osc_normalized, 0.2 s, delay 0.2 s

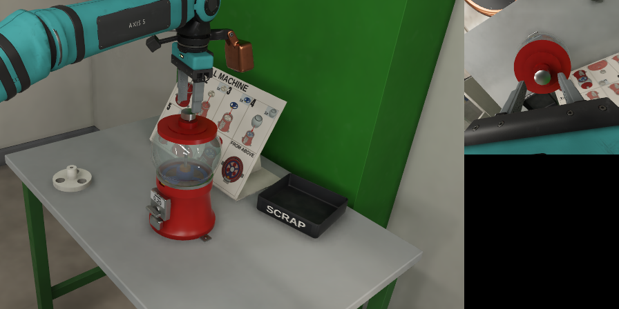R 578 225 329, 0 0 -100, 0 100 0, 60. Camera 101 -700 776, 48 73 -48, 86 -50 9

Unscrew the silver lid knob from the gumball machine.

[0.001, 0.005, -0.062, 0.001, 0.001, -0.043, -0.10]
